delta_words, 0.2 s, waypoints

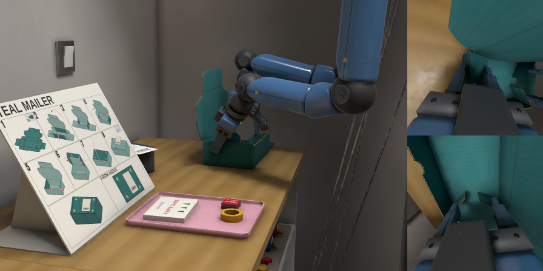R 134 324 1675, -1 100 1, -96 -1 28, 71. L 45 335 1501, -36 81 47, 39 -33 86, 42. Camera 401, 0 20 98, 100 0 0

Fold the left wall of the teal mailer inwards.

R right 1 down 9 tipnear 1 ccw 1 open 1 L left 1 down 19 away 1 tipnear 10 ccw 3 tipleft 5 close 1
